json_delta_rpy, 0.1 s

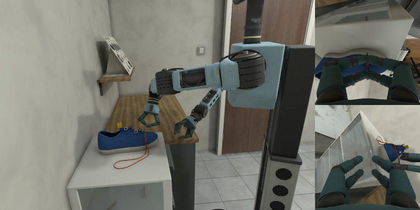R 356 -16 9, 36 88 -31, 63 2 78, 19, tips 19 -18 131, 19 18 131, -19 18 131, -19 -18 131. L 508 56 56, 6 47 -88, -94 -26 -21, 0, tips 19 5 109, 19 -7 110, -19 -5 108, -19 5 108. Base. Camera 112 880 500, 36 -88 -33, -93 -36 -5

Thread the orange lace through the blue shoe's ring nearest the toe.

{"left": {"position": {"x": -5.2, "y": -9.3, "z": -4.1}, "rotation": {"roll": -2.3, "pitch": 1.3, "yaw": -3.0}}}
